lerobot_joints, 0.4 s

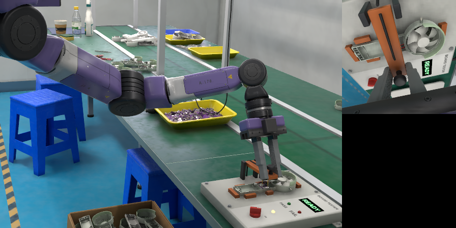R joints -30 56 58 75 -72 -91 57, 914 -131 89, 0 -48 -88, 100 0 0, 28. Torso joints 378. Camera 237 -1113 623, 36 88 -31, 93 -36 4
{"j1.pos": -29.6, "j2.pos": 55.7, "j3.pos": 58.3, "j4.pos": 75.3, "j5.pos": -71.9, "j6.pos": -90.9, "j7.pos": 56.9, "grip.pos": 25, "t1.pos": 378.4}

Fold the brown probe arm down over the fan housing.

{"j1.pos": -29.5, "j2.pos": 55.0, "j3.pos": 58.4, "j4.pos": 74.8, "j5.pos": -71.6, "j6.pos": -90.1, "j7.pos": 57.5, "grip.pos": 23, "t1.pos": 378.4}
